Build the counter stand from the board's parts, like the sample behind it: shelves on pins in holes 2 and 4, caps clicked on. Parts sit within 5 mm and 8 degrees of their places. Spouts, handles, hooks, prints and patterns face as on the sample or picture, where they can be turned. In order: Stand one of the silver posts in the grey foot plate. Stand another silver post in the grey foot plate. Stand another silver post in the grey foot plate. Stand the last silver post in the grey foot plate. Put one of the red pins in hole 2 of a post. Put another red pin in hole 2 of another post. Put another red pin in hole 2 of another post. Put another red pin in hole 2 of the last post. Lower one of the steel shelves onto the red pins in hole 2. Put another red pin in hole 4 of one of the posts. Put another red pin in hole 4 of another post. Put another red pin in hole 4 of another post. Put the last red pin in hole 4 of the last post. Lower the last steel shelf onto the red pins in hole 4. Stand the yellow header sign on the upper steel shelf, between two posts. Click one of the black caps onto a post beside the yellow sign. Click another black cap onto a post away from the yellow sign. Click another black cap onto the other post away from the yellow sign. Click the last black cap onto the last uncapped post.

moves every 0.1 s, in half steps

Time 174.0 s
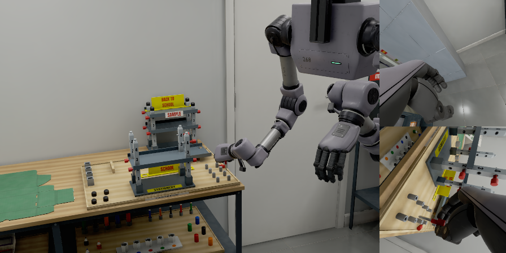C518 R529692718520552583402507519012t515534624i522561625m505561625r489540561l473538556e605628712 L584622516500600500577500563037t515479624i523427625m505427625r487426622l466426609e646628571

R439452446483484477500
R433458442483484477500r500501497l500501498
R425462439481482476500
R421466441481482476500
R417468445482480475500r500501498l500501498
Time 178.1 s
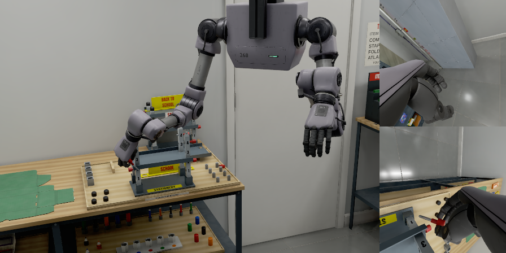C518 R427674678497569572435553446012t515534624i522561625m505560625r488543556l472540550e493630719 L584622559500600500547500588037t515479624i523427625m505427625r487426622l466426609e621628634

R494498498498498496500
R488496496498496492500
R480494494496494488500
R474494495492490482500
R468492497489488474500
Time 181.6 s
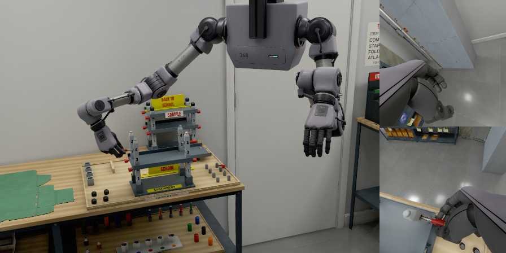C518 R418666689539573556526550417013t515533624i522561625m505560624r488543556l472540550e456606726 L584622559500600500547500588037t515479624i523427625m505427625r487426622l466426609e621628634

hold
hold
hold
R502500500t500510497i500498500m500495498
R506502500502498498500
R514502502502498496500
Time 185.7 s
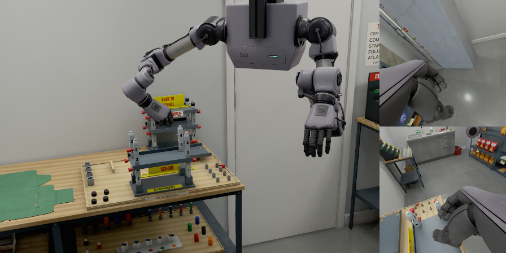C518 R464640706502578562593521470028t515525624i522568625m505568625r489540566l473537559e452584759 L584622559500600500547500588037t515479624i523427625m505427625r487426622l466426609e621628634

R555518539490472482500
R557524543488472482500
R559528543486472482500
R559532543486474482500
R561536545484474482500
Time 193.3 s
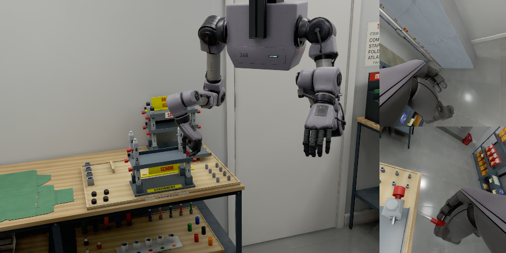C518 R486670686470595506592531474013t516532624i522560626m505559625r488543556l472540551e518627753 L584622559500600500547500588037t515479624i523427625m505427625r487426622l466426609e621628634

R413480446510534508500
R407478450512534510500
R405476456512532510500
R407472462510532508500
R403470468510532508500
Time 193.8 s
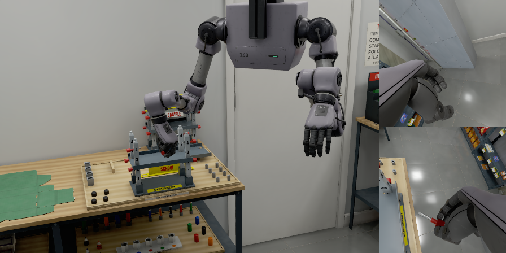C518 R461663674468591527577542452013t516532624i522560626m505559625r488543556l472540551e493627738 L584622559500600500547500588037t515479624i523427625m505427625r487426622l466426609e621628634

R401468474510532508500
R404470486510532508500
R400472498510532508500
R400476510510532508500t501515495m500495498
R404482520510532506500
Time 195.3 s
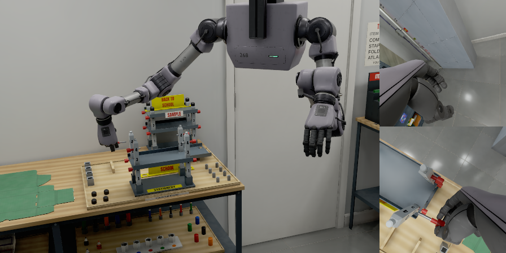C518 R407664708496563578519577439012t515532624i522560626m505560625r488543556l472540551e460607739 L584622559500600500547500588037t515479624i523427625m505427625r487426622l466426609e621628634

R499516534510506502500
R502508520
R502504508502500500500
hold
hold
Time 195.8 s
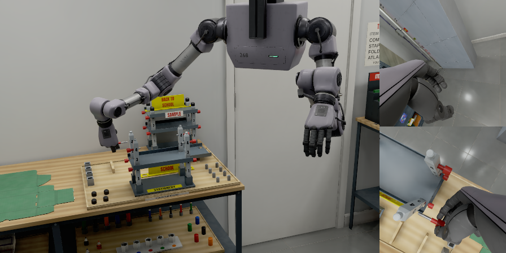C518 R407666713498559581517580442012t515532624i522560626m505560625r488543556l472540551e461607740 L584622559500600500547500588037t515479624i523427625m505427625r487426622l466426609e621628634

hold
hold
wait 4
R500498500500502500500
hold
R502500502500502498500
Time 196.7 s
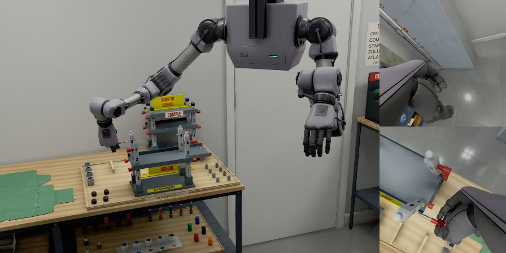C518 R407666713499559581517580442012t515532624i522560626m505560625r488543556l472540551e460607740 L584622559500600500547500588037t515479624i523427625m505427625r487426622l466426609e621628634

R504500502502504498500
R506500504t503514496i499491497
R510500504500502498500
R512500504
R512500504
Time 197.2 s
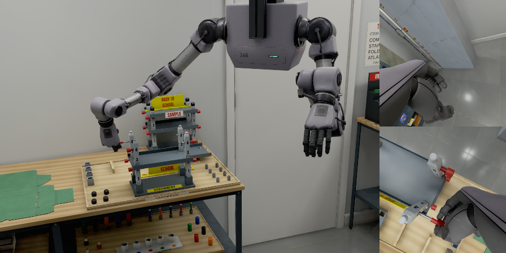C518 R410666714501559581517580442013t516532624i522560626m505560625r488543556l472540551e461607742 L584622559500600500547500588037t515479624i523427625m505427625r487426622l466426609e621628634

R510500504
R506500502
hold
hold
hold
R504500500
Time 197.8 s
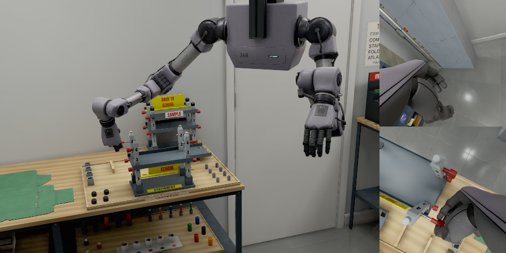C518 R411666715501559581517580442013t516532624i522560626m505560625r488543556l472540551e461606744 L584622559500600500547500588037t515479624i523427625m505427625r487426622l466426609e621628634

R508500502
R512500504500500498500
R518500506
R520500506
R518502506
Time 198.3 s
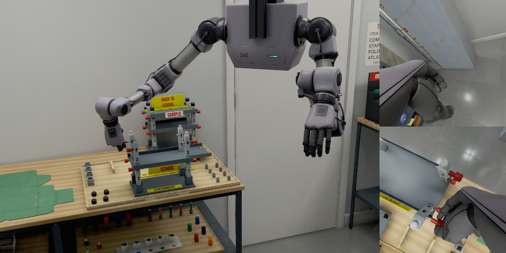C518 R415666716502559581518580442013t516532624i522560626m505560625r488543556l472540551e461605748 L584622559500600500547500588037t515479624i523427625m505427625r487426622l466426609e621628634

R512502504
R508500502t501511497i499493498m500496499
Rt500504499i500498499m500499499
R504500502t500499500i500501500m500501500
hold
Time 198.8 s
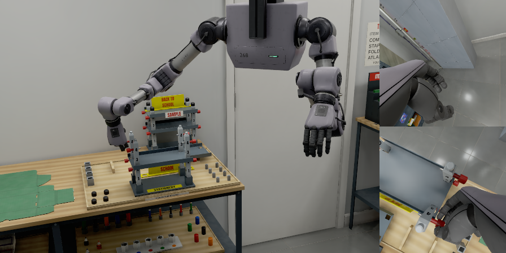C518 R417666716502559581518579442015t515531624i522561626m505561625r488543556l472540551e462604750 L584622559500600500547500588037t515479624i523427625m505427625r487426622l466426609e621628634

Rt501499500i500501500m500501500
Ri500501500m500501500
Rt501497500i500503500m500503500
Rt500495500i501506500m500505500r500499503l500499502
Rt499496500r500498506l501498505
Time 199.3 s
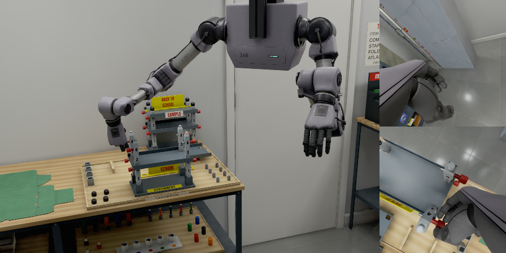C518 R417666716502559581518579442022t516528625i522564626m505564625r488542557l472540551e462604750 L584622559500600500547500588037t515479624i523427625m505427625r487426622l466426609e621628634

Rt499499500i500503500r500498506l501498506
Rr500499505l500499505
R500496494t500498500i500502500m500503500r500499504l500500503
R500490488t500498500r500500503l500500502
R499482476500498500500
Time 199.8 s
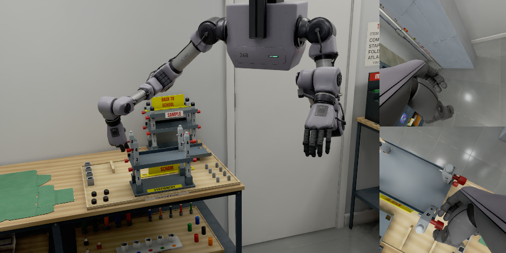C518 R417665715502559581518579442029t515525625i522569626m505569625r489540565l473538558e461604749 L584622559500600500547500588037t515479624i523427625m505427625r487426622l466426609e621628634

R501472468r500500501
R503458464498496502500
R507444466494494506500
R515430466490490510500
R529426467490488510500t500503500i500496500m500498500
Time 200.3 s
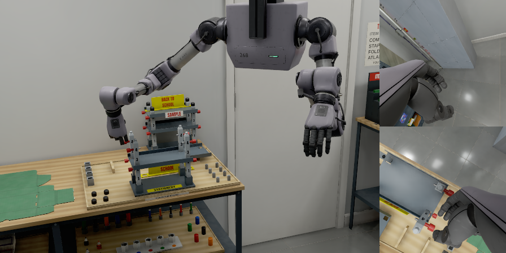C518 R419652706494562578517578439030t515525625i522569626m505569625r489540566l473538559e458600750 L584622559500600500547500588037t515479624i523427625m505427625r487426622l466426609e621628634

R549436467492484510500t500502500i500498500m500499500
R567454469492484510500t500506499i500496499m500497499r500500499
R579484476492486510500t500502500m500498500r500500501
R578512486494488512500m500499500r500500501
R560534495494494510500t500505498i500496499m500498499r500500499l500500499
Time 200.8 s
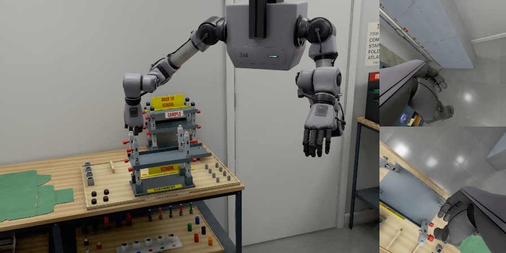C518 R435644698476566571517575436022t515529624i522565625m505566625r489540566l473538559e462601755 L584622559500600500547500588037t515479624i523427625m505427625r487426622l466426609e621628634

R540542499494500506500t500501500i500500501m500499500r500500499l500500501
R520534502t500502500i500501501m500499500
R508522500500500502500t501506499i500499499m500497499r500500498l500500499
Rt500499501i500500499m500499501r500500501l500499500
R500504500t500497501i500501500m500500501l500500501
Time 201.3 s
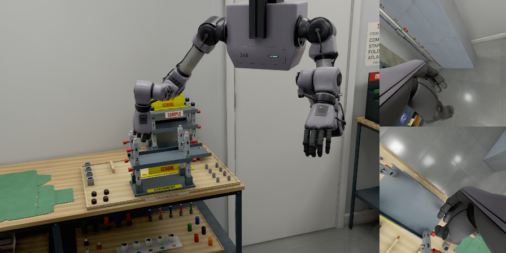C518 R441651698473567569515574434015t516534623i522563624m505564624r489540565l473537559e474612754 L584622559500600500547500588037t515479624i523427625m505427625r487426622l466426609e621628634

Rl500500501
R500500500
B499500499
B490501490
B474503476
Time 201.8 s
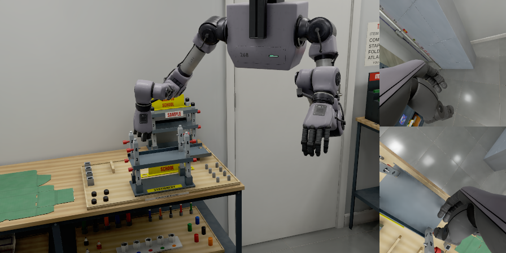C518 R442651702475567570513574434020t515529625i522565625m505564626r489540566l473538560e476612756 L583621561500600500549500587037t515479624i523427625m505427625r487426622l466426609e621628635

B460504463
B451505455
B449505453
B455505458
B466504468
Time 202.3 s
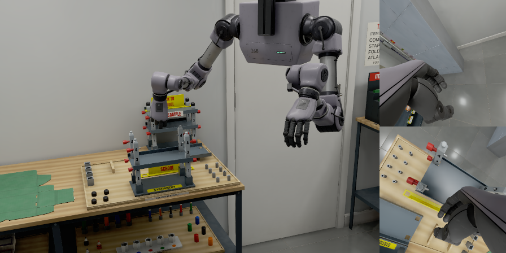C518 R460651745487567573503574433021t515529625i522565625m505564626r489540566l473537560e500612791 L576622582501600500563500578037t515479624i523427625m505427625r487426622l466426609e624628648

B483502484
B491499492
B485497486
B470496472
B456496460
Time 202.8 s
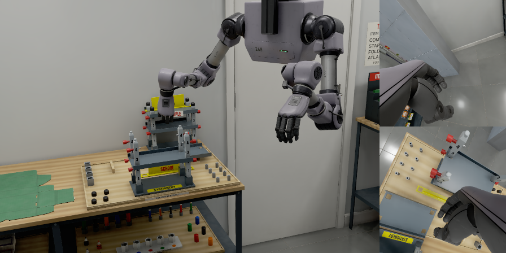C518 R468651764492567574497574433021t515529625i522565625m505565626r489540566l473537560e512612806 L571622593500600500568500573037t515479624i523427625m505427625r487426622l466426609e626628655

B448496454
B449496456
B457496463
B470497474
B487498488
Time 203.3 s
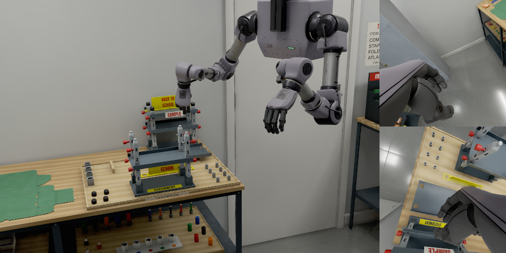C518 R489651799502567574489574434021t515529625i522565625m505564626r489540566l473537560e540612837 L567622616501600500578500563037t515479624i523427625m505427625r487426622l466426609e629628670

hold
hold
hold
hold
hold
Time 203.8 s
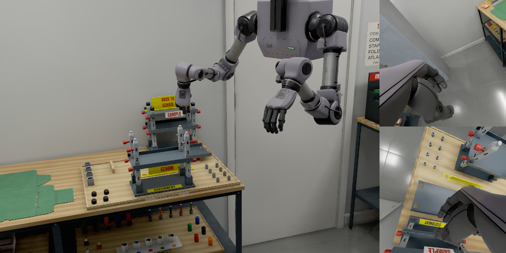C518 R488651798502567574489574434021t515529625i522565625m505564626r489540566l473537560e540612837 L567622615500600500578500563037t515479624i523427625m505427625r487426622l466426609e629628670

R500510496497498499500
R500524489493494499500
R499544478488488497500
R500564470482482495500
R501580462480478494500
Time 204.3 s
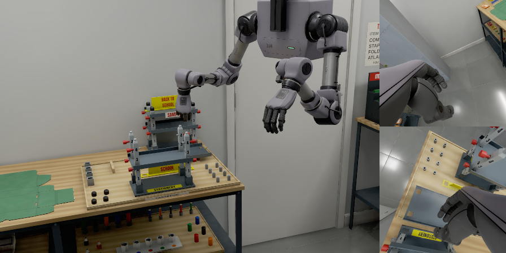C518 R488663793497574567498567426021t515529625i522565625m505565626r489540566l473537560e545617833 L567622615500600500578500563037t515479624i523427625m505427625r487426622l466426609e629628670

R501592458475476493500
R499594454473476494500
R498594457473474494500
R498596455473474492500
R499590459475476493500
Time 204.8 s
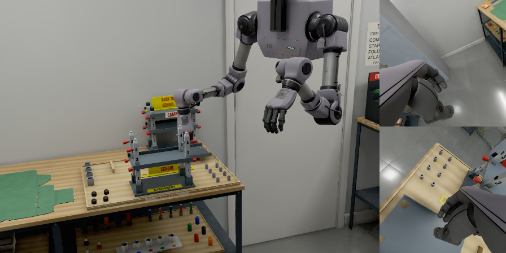C518 R487690780490588546522547414021t515529625i522565625m505565626r489540566l473537560e551625821 L567622615500600500578500563037t515479624i523427625m505427625r487426622l466426609e629628670

R498582461476478495500
R500568470481482496500
R497548479486488498500
R499526487491492500500
hold
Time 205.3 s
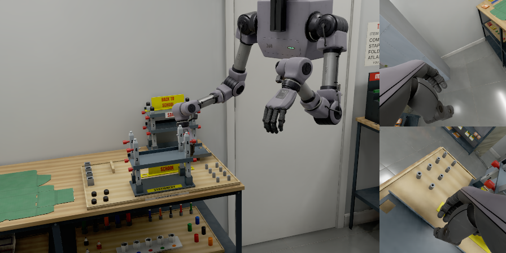C518 R487704773488594532534534412021t515529625i522565625m505565626r489540566l473537560e550628812 L567622615500600500578500563037t515479624i523427625m505427625r487426622l466426609e629628670

R500502500
hold
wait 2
R499504503
R497510503
R498516505
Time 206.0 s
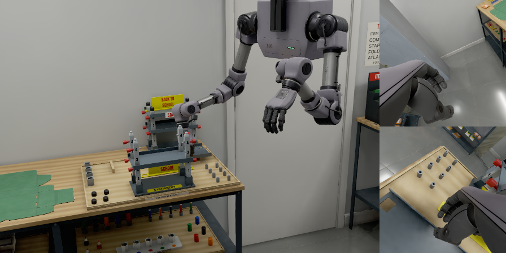C518 R486705773487594532534534412021t515529625i522565625m505565626r489540566l473537560e550628812 L567622615500600500578500563037t515479624i523427625m505427625r487426622l466426609e629628670

R496522506
R497524508
R496522506t500503500i500499500m500498500
R498516505t500506500i500496500m500494500
R499510503t500506500
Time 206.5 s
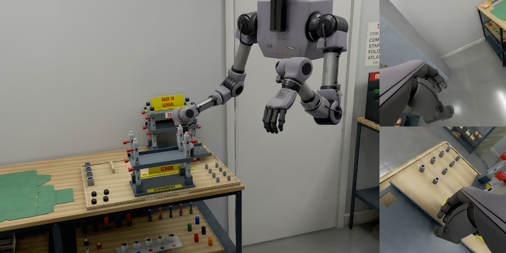C518 R485711775487594532534534412014t515533625i522563625m505561626r489540566l473537560e549628810 L567622615500600500578500563037t515479624i523427625m505427625r487426622l466426609e629628670

Rt500506500i500495500m500494500
Rt500505500i500495500m500494500
Rt500505500i500495500m500494500
Ri500495500m500494500
Rt500500499i500495500m500499499
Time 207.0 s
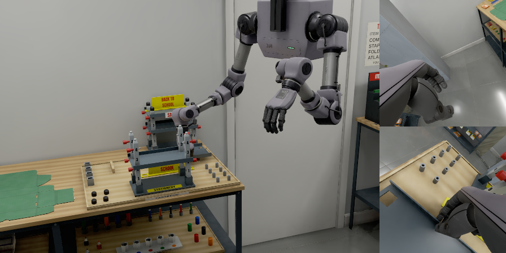C518 R485711775487594532534534412002t515538625i521556625m505554627r489540566l473537560e549628810 L567622615500600500578500563037t515479624i523427625m505427625r487426622l466426609e629628670

Ri500495500
Rt501511497i500497499m500494498
Rt503526490i499491495m500487494r500500497l500500498
Rt505538481i499484492m500482490
R500494500t506540478i499482491m500480488r500500497l500500497
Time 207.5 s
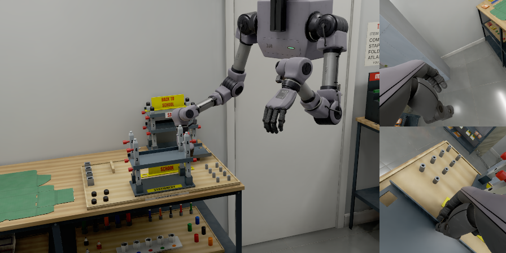C518 R486711775487594531534534412000t515540624i521553625m505552626r489540564l473538558e549628810 L567622615500600500578500563037t515479624i523427625m505427625r487426622l466426609e629628670

R501486502r500500497
R499472503m500480487r500500497l500500498
R496458500r500500497l500500498
R489444496501498502500r500500497l500500498
R480434489499496503500
